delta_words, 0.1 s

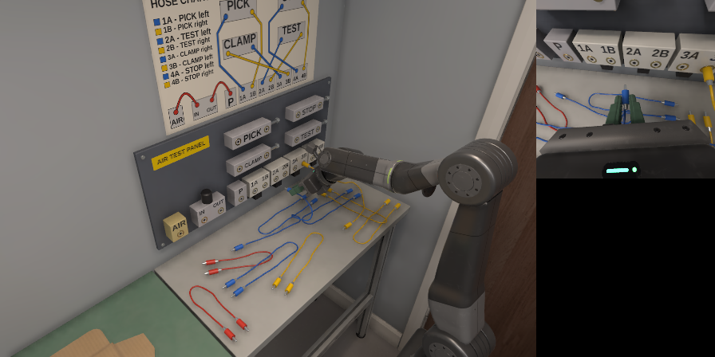R 86 686 925, -60 70 38, 54 0 84, 13. Base. Camera 804, 0 57 82, 100 0 0

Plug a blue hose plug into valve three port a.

R right 44 up 8 away 36 cw 7 close 13 B500500500
